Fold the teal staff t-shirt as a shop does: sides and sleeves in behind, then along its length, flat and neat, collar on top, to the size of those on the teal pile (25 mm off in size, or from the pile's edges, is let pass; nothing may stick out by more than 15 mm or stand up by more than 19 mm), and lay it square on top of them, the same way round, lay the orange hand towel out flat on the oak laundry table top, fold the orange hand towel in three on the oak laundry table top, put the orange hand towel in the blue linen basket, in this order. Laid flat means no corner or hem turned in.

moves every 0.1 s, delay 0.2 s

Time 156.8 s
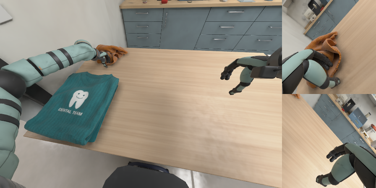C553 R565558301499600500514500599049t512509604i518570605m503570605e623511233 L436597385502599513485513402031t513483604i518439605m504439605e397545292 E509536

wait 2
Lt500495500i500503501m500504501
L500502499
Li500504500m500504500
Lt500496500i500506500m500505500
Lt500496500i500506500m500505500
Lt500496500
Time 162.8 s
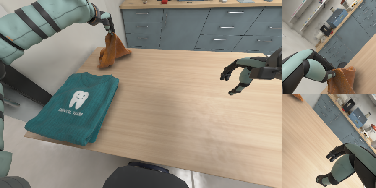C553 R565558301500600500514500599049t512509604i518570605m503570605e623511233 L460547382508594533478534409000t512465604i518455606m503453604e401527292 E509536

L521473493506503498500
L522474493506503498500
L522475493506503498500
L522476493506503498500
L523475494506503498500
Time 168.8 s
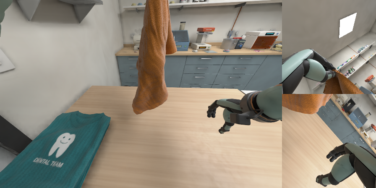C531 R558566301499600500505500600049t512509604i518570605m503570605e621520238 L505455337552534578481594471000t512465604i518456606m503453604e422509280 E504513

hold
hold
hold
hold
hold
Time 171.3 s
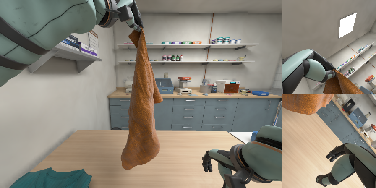C512 R553574304499600500498500600049t512509604i518570605m503570605e620528246 L497463336547534582483594470000t512465604i518456606m503453604e418516274 E500494

hold
hold
hold
hold
hold
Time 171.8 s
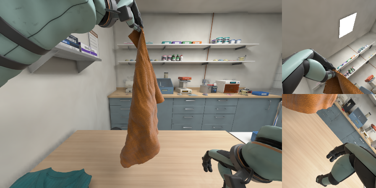C512 R553574304499600500498500600049t512509604i518570605m503570605e620528246 L497463336547534582483594470000t512465604i518456606m503453604e418516274 E500494

hold
hold
hold
hold
hold
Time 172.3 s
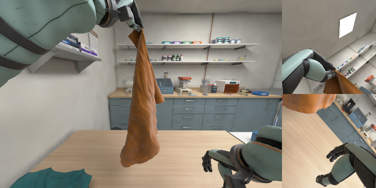C512 R553574304499600500498500600049t512509604i518570605m503570605e620528246 L497463336547534582483594470000t512465604i518456606m503453604e418516274 E500494

hold
hold
hold
hold
hold
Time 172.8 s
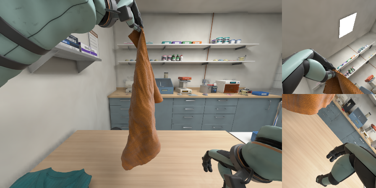C512 R553574304499600500498500600049t512509604i518570605m503570605e620528246 L497463336547534582483594470000t512465604i518456606m503453604e418516274 E500494

hold
hold
hold
hold
hold
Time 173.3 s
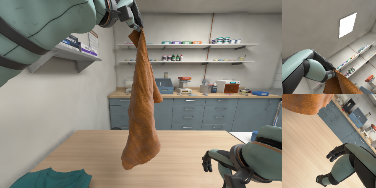C512 R553574304499600500498500600049t512509604i518570605m503570605e620528246 L497463336547534582483594470000t512465604i518456606m503453604e418516274 E500494

hold
hold
hold
hold
hold
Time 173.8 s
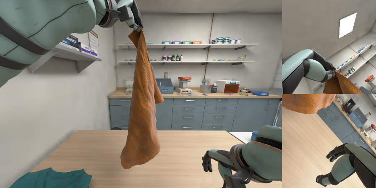C512 R553574304499600500498500600049t512509604i518570605m503570605e620528246 L497463336547534582483594470000t512465604i518456606m503453604e418516274 E500494

hold
hold
B500497500
B499488500
B498476500
B498464499
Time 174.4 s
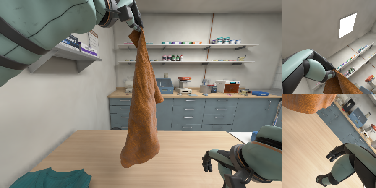C512 R553574304500600500498500600049t512509604i518570605m503570605e620528246 L497463336547534582483594470000t512465604i518456606m503453604e419516274 E500494

B497454499
B496446499
B496441499
B496439499
B496440499
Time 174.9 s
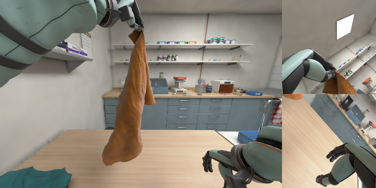C512 R553574304500600500499500600049t512509604i518570605m503570605e617528245 L498463336547534582483594470000t512465604i518456606m503453604e416516274 E500494

B496443499
B496449499
B497458499
B498469500
L492499499 B499481500
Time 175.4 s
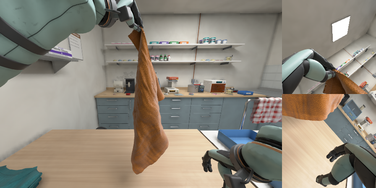C512 R552575304499600500498500600049t512509604i518570605m503570605e616528246 L497463336546535582483594470000t512465604i518456606m503453604e415516274 E500494

hold
hold
L496498498500500500500
hold
hold
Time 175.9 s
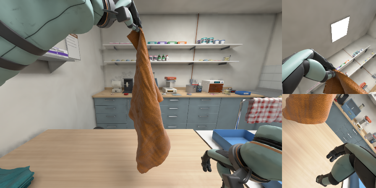C512 R552574304500600500498500600049t512509604i518570605m503570605e620527246 L496463336547534582483594470000t512465604i518456606m503453604e418517274 E500494

hold
L499499499
hold
hold
hold
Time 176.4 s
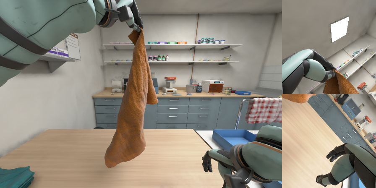C512 R553574304499600500498500600049t512509604i518570605m503570605e620528246 L497463336546535582483594470000t512465604i518456606m503453604e418516274 E500494

hold
hold
hold
hold
hold
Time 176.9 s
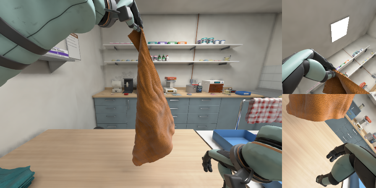C512 R553574304499600500498500600049t512509604i518570605m503570605e620528246 L497463336546535582483594470000t512465604i518456606m503453604e418516274 E500494

hold
hold
hold
hold
hold
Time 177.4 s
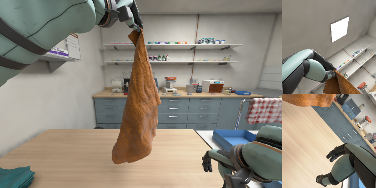C512 R553574304500600500498500600049t512509604i518570605m503570605e620528246 L497463336546535582483594470000t512465604i518456606m503453604e418516274 E500494

hold
hold
hold
hold
hold
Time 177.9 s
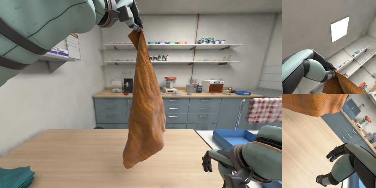C512 R553574304499600500498500600049t512509604i518570605m503570605e620528246 L497463336546535582483594470000t512465604i518456606m503453604e418516274 E500494

hold
hold
hold
hold
hold
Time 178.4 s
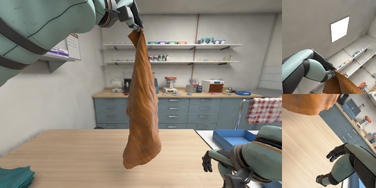C512 R553574304499600500498500600049t512509604i518570605m503570605e620528246 L497463336546535582483594470000t512465604i518456606m503453604e418516274 E500494

hold
hold
hold
hold
hold
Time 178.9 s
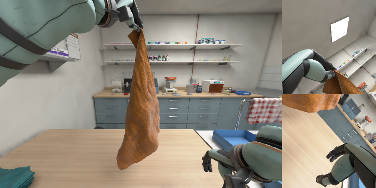C512 R553574304499600500498500600049t512509604i518570605m503570605e620528246 L497463336546535582483594470000t512465604i518456606m503453604e418516274 E500494

hold
hold
hold
hold
hold
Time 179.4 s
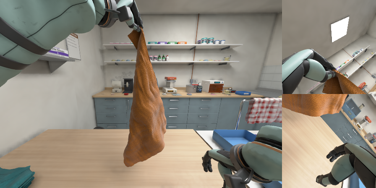C512 R553574304499600500498500600049t512509604i518570605m503570605e620528246 L497463336546535582483594470000t512465604i518456606m503453604e418516274 E500494

hold
hold
hold
hold
hold
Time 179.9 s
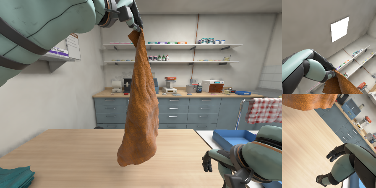C512 R553574304499600500498500600049t512509604i518570605m503570605e620528246 L497463336546535582483594470000t512465604i518456606m503453604e418516274 E500494

hold
hold
hold
hold
hold
